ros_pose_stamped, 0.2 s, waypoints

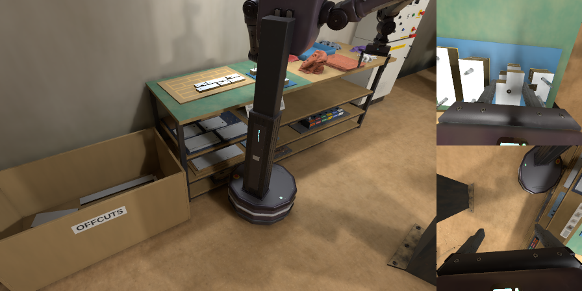R 301 -414 1137, 0 0 -100, 0 100 0, 110. L 514 208 932, 0 -1 -100, -42 -91 0, 54. Base. Camera -1300 -498 1635, 65 46 -61, 57 -82 0
right_pose: {position: {x: 0.3014, y: -0.4139, z: 1.1369}, orientation: {x: 0.000, y: -1.000, z: -0.001, w: 0.001}}
right_gripper: {position: 0.1100}
left_pose: {position: {x: 0.5143, y: 0.2084, z: 0.9320}, orientation: {x: 0.977, y: -0.215, z: 0.003, w: 0.002}}
left_gripper: {position: 0.0539}
base: {forward: 0.0000, left: 0.0000, turn_left: 0.000}

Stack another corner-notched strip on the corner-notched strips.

right_pose: {position: {x: 0.3012, y: -0.4127, z: 1.1374}, orientation: {x: 0.000, y: -1.000, z: -0.001, w: 0.001}}
left_pose: {position: {x: 0.5140, y: 0.2090, z: 0.9027}, orientation: {x: 0.977, y: -0.213, z: 0.001, w: 0.001}}
left_gripper: {position: 0.0639}
base: {forward: 0.0007, left: -0.0001, turn_left: 0.000}
